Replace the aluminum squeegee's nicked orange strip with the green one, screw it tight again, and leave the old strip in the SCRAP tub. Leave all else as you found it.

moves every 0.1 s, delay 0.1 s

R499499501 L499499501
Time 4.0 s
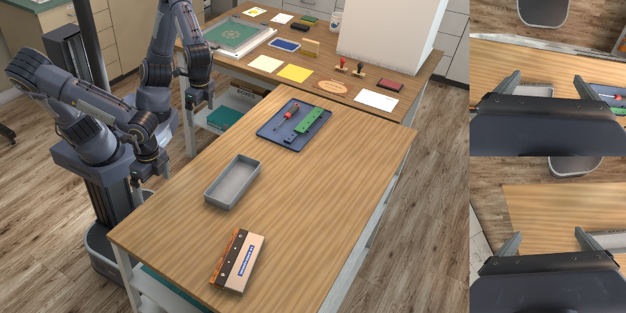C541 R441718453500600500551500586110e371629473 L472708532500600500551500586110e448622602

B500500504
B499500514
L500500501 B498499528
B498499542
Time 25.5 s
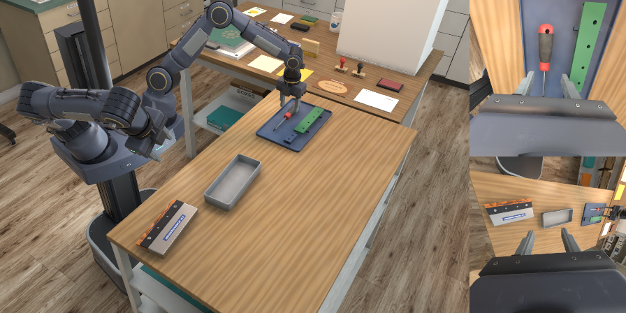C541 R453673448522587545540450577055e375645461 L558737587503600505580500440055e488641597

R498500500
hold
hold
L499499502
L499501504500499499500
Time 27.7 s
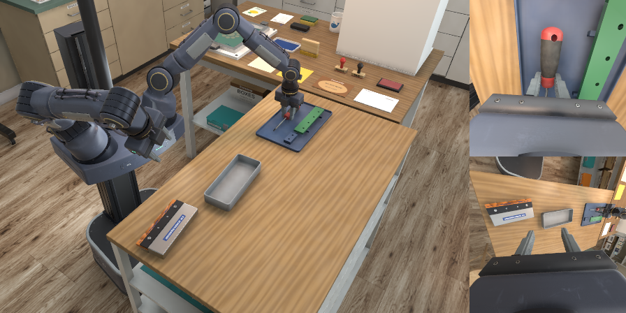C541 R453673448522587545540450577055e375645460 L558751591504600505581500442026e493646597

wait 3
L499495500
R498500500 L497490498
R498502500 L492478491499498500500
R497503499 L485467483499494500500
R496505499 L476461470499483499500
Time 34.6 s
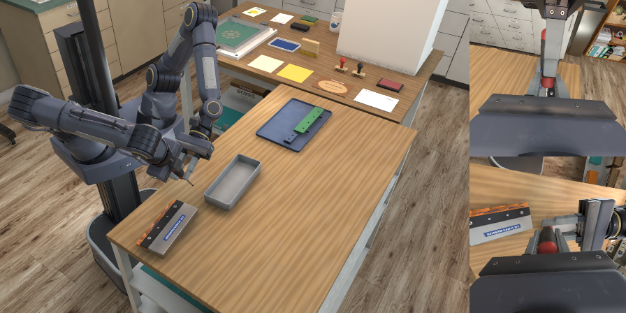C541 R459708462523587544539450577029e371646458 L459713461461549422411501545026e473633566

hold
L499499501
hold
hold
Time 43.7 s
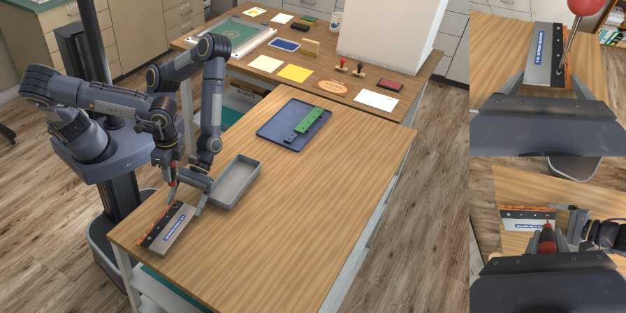C541 R453712461499600501513500599029e376639467 L458749460463558427411500545096e484651549

R499503500500437500500e499512486
R499503500500437500500
R499503500500438500500
R499503501500439500500e499513486
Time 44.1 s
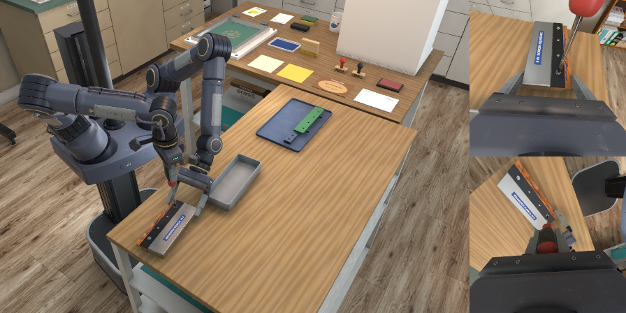C541 R453712461499600500440499580029e376642463 L458749460463558427411500545096e484651549

R499503501500438500500
R499502500500437500500
R499502500500439500500
R499502500500448500500e500514488
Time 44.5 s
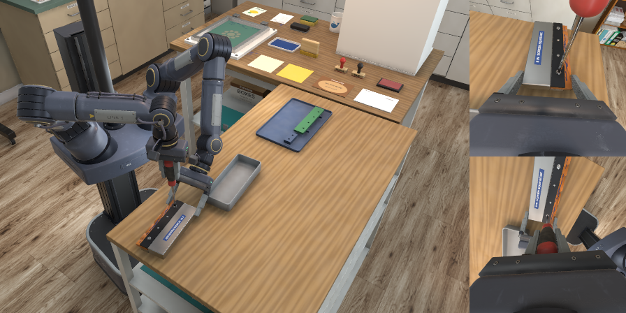C541 R453712461499600500400499505029e375646459 L458749460463558427411500545096e484651549

R499502500500459500500
R499503500500476500500
hold
hold
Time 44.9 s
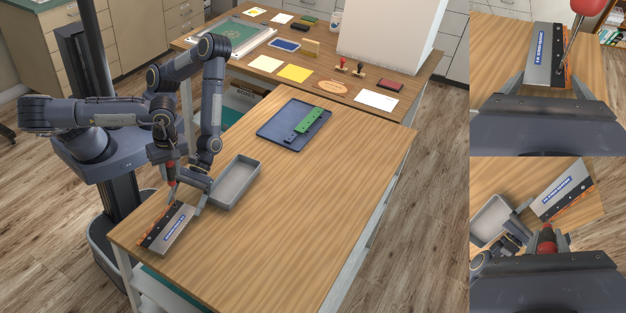C541 R453712461500600500414500448029e375650455 L458749460463558427411500545096e484651549

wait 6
R499499501
R499496501500502500500
R499494501500514500500
R500494501499529500500
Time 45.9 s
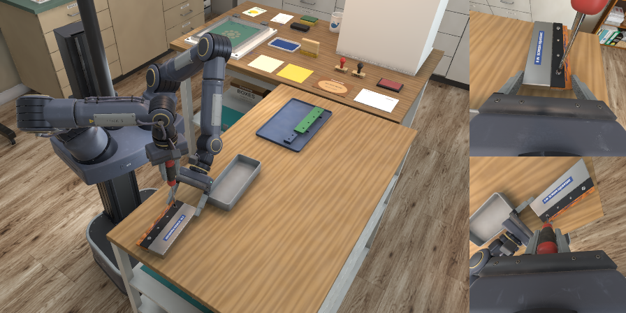C541 R453711460500600500411500454029e375649456 L458749460463558427411500545096e484651549

R500496501499545500500
R500498501500556500500e502491509
R499498501500560500500
R499499501500562500500
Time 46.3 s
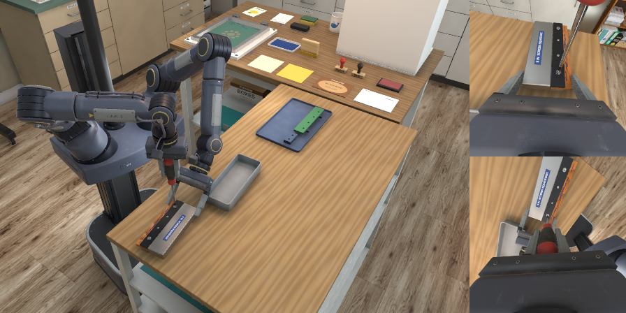C541 R453710460499600500403499526029e375645460 L458749460463558427411500545096e484651549

R499499501500561500500
R499499501500561500500
R499499501500561500500e503493509
R500499501500560500500
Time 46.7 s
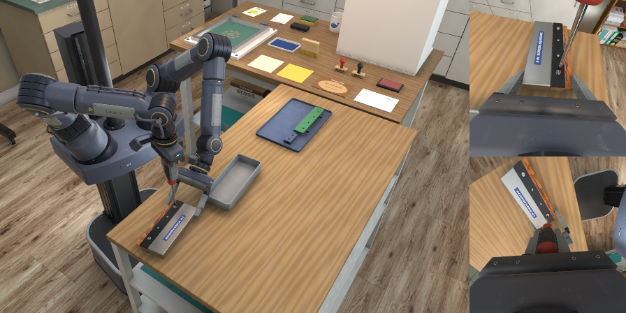C541 R453710460499600500457500591029e376640465 L458749460463558427411500545096e484651549

R500499501500561500500
R500498501500561500500
R499499501500562500500
R499499501500561500500e503494508
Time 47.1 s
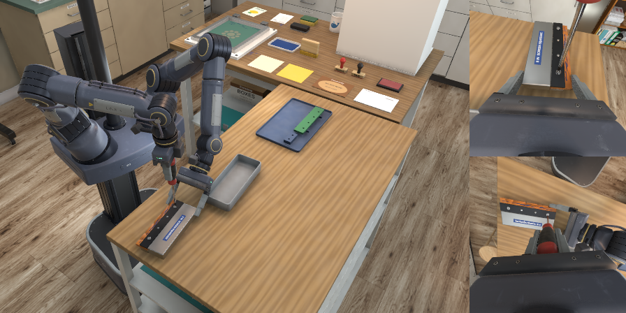C541 R453710461500600501542500591029e377637470 L458749460463558427411500545096e484651549

R499499501500561500500
R499500501500562500500
R499499501500561500500
R500499501500561500500
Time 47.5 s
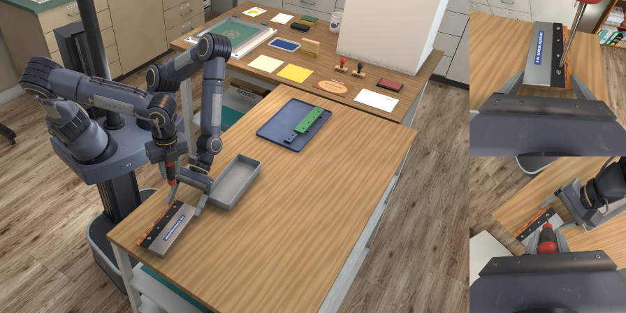C541 R453710461500600501596500527029e377634474 L458749460463558427411500545096e484651549

R500499501500562500500
R499499501500561500500
R499499501500561500500e504497508
R499499501500559500500
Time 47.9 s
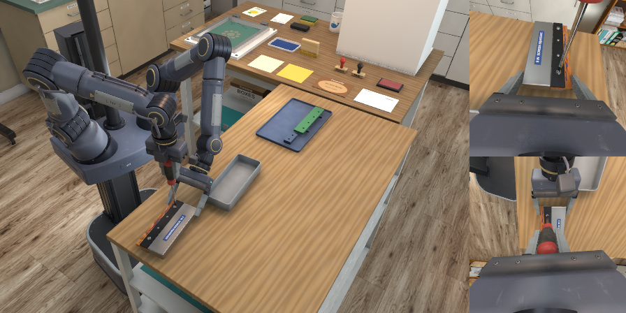C541 R453710461501600500582500443029e379631479 L458749460463558427411500545096e484651549

R499501500500550500500
R500503501500535500500
R500505501500512500500
R499506501500491500500
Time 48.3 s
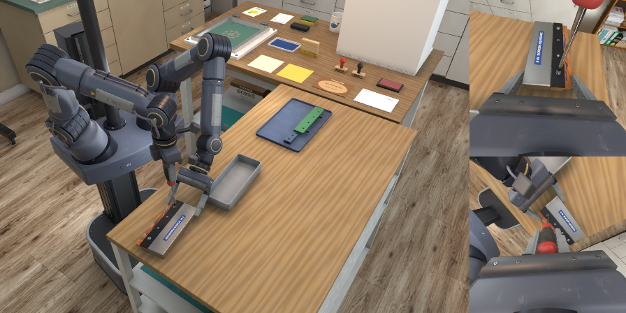C541 R453711461501600500544500410029e380631481 L458749460463558427411500545096e484651549

R499504501500467500500
R499502501500449500500
R499502500500440500500
R499502500500438500500e497508484
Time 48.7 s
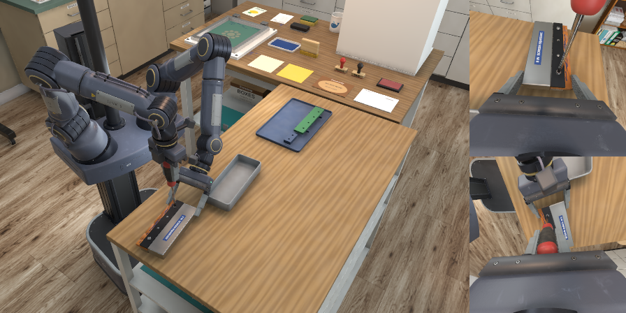C541 R453712461500600500588500453029e379632478 L458749460463558427411500545096e484651549

R499502500500438500500
R499502500500438500500
R499502500500438500500
R499502501500438499500
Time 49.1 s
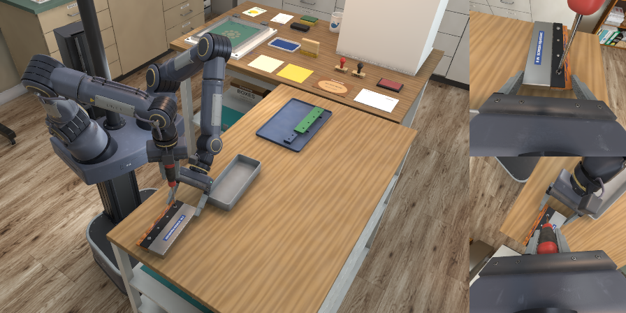C541 R453712461500600501593500538029e378635473 L458749460463558427411500545096e484651549

R499502500500438499500
R499502501500439500500e499510486
R500502500500438500500
R499502500500438500500
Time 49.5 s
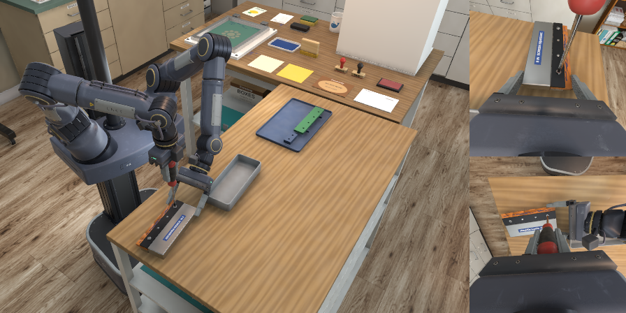C541 R453711461499600500531500595029e377638468 L458749460463558427411500545096e484651549

R499502500500438499500
R499502501500437499500
R500502501500437500500e499513486
R500502501500437500500
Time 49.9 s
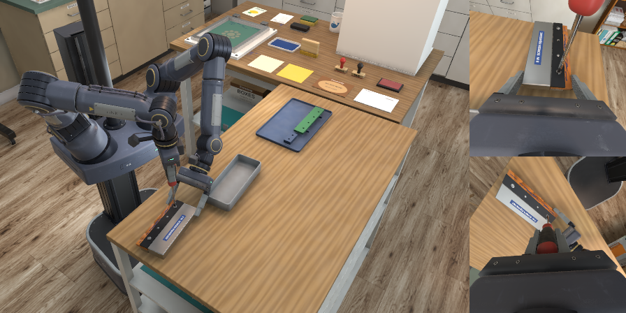C541 R453711461499600500447500585029e376641464 L458749460463558427411500545096e484651549

R499502500500437499500
R499502500500438499500
R499502500500437499500e499515485
R500502500500438500500
